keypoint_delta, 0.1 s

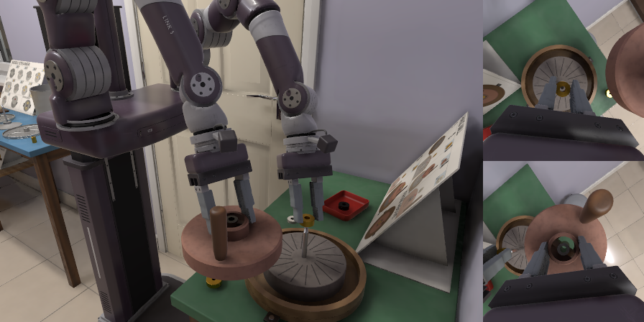R -21 317 467, 21 92 -33, -85 1 -53, 56. L 124 361 549, 7 91 -41, -99 0 -17, 29. Base. Camera 515, -1 41 91, 100 1 0

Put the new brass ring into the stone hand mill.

R499495502492500493509500503 L499504501529500504472500494 B500500500
